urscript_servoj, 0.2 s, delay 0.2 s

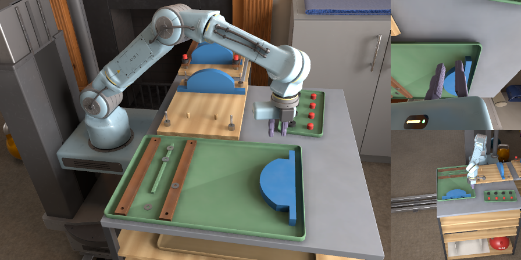R joints 7 43 -14 65 -16 88 31, 660 -155 73, -1 0 -100, 97 22 -1, 21. Torso joints 239. Base. Camera 638 -971 654, -21 79 -58, 98 21 -6
servoj([0.1260, 0.7478, -0.2507, 1.1376, -0.2740, 1.5317, 0.5338])
rq_move(180)
set_torso([0.239])
set_base([0.000, 0.000, 0.0000])

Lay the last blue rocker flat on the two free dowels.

servoj([0.1923, 0.9301, -0.2970, 0.8287, -0.2819, 1.6989, 0.6244])
set_base([0.000, 0.000, 0.0001])
